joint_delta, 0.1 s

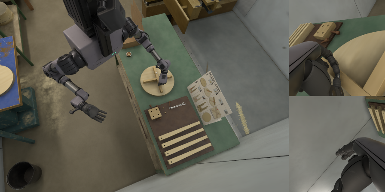R joints -50 15 135 0 25 -172, 310 -285 1374, 53 17 83, 81 18 -56, 96, tips 15 -12 123, 26 105 124, 5 106 125, -16 106 122, -40 102 103. L joints -20 34 91 70 -53 -70, 297 392 927, 0 2 -100, -60 80 1, 1, tips 15 -35 108, 22 -57 110, 5 -45 62, -12 -42 56, -28 -40 51. Torso joints 738. Base. Camera 717 -311 2409, -26 31 -92, 67 74 5

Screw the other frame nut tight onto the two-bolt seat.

R499500501500500499500t500500500r500500500 L608483405521265222499t501494498i499509495m500500500r500500500l500500500 B500500500
